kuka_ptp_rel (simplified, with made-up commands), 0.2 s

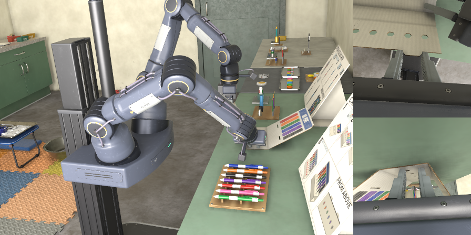R joints -3 61 15 89 37 28 69, 508 105 17, 3 77 -64, -100 4 0, 20. L joints -23 24 -6 106 -19 58 39, 414 127 132, -2 0 -100, 17 -99 0, 31. Torso joints 444. Base. Camera 734 -1239 640, -35 87 -34, 94 34 -8

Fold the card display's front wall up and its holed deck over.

L: PTP_REL {A1 1.56, A2 2.51, A3 -0.09, A4 -5.89, A5 0.70, A6 2.69, A7 -2.78}
L: GRIP(21.3)
